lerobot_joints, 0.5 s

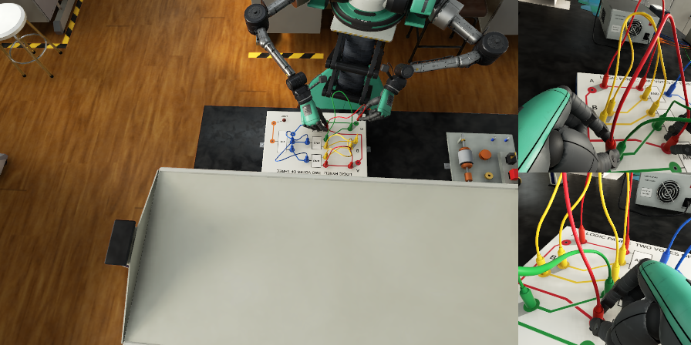R joints 94 45 -89 97 81 -34 48, 602 -23 62, -10 55 -83, 96 27 6, 0, tips 17 37 124, 16 58 126, 7 45 63, -10 43 56, -22 42 51. L joints 84 67 -78 130 35 -51 120, 546 103 110, 30 -68 -67, -91 -41 1, 2, tips 15 -33 124, 16 -55 126, 6 -45 63, -10 -43 56, -22 -42 51. Torso joints 165. Base. Camera 1373 78 1396, -34 -20 -92, -33 94 -8
{"right_j1.pos": 94.4, "right_j2.pos": 45.2, "right_j3.pos": -89.1, "right_j4.pos": 96.7, "right_j5.pos": 81.1, "right_j6.pos": -34.1, "right_j7.pos": 47.8, "right_grip.pos": 0, "right_thumb_x.pos": 16.9, "right_thumb_y.pos": 36.9, "right_thumb_z.pos": 123.7, "right_index_x.pos": 15.9, "right_index_y.pos": 57.9, "right_index_z.pos": 126.0, "right_middle_x.pos": 6.8, "right_middle_y.pos": 45.1, "right_middle_z.pos": 62.7, "right_ring_x.pos": -10.1, "right_ring_y.pos": 42.6, "right_ring_z.pos": 56.0, "right_little_x.pos": -21.7, "right_little_y.pos": 42.0, "right_little_z.pos": 51.4, "left_j1.pos": 83.8, "left_j2.pos": 67.1, "left_j3.pos": -77.7, "left_j4.pos": 130.1, "left_j5.pos": 35.0, "left_j6.pos": -51.2, "left_j7.pos": 119.9, "left_grip.pos": 2, "left_thumb_x.pos": 15.2, "left_thumb_y.pos": -33.4, "left_thumb_z.pos": 124.1, "left_index_x.pos": 16.1, "left_index_y.pos": -55.4, "left_index_z.pos": 125.6, "left_middle_x.pos": 6.4, "left_middle_y.pos": -44.7, "left_middle_z.pos": 63.1, "left_ring_x.pos": -10.1, "left_ring_y.pos": -43.4, "left_ring_z.pos": 55.5, "left_little_x.pos": -22.0, "left_little_y.pos": -42.1, "left_little_z.pos": 50.7, "t1.pos": 164.7, "forward.pos": 0.0, "left.pos": 0.0, "turn_left.pos": 0.0}

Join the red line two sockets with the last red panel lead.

{"right_j1.pos": 94.4, "right_j2.pos": 45.1, "right_j3.pos": -89.1, "right_j4.pos": 96.5, "right_j5.pos": 81.3, "right_j6.pos": -34.5, "right_j7.pos": 47.7, "right_grip.pos": 9, "right_thumb_x.pos": 17.3, "right_thumb_y.pos": 29.5, "right_thumb_z.pos": 123.0, "right_index_x.pos": 15.8, "right_index_y.pos": 65.3, "right_index_z.pos": 125.3, "right_middle_x.pos": 6.8, "right_middle_y.pos": 45.1, "right_middle_z.pos": 64.7, "right_ring_x.pos": -10.1, "right_ring_y.pos": 41.6, "right_ring_z.pos": 57.0, "right_little_x.pos": -21.7, "right_little_y.pos": 41.0, "right_little_z.pos": 52.4, "left_j1.pos": 83.8, "left_j2.pos": 67.1, "left_j3.pos": -77.7, "left_j4.pos": 130.1, "left_j5.pos": 35.0, "left_j6.pos": -51.2, "left_j7.pos": 119.9, "left_grip.pos": 0, "left_thumb_x.pos": 16.8, "left_thumb_y.pos": -49.1, "left_thumb_z.pos": 118.7, "left_index_x.pos": 18.8, "left_index_y.pos": -39.0, "left_index_z.pos": 119.2, "left_middle_x.pos": 6.4, "left_middle_y.pos": -44.6, "left_middle_z.pos": 62.9, "left_ring_x.pos": -10.2, "left_ring_y.pos": -43.6, "left_ring_z.pos": 55.3, "left_little_x.pos": -21.3, "left_little_y.pos": -41.3, "left_little_z.pos": 50.8, "t1.pos": 164.9, "forward.pos": -0.1, "left.pos": 0.0, "turn_left.pos": 0.0}
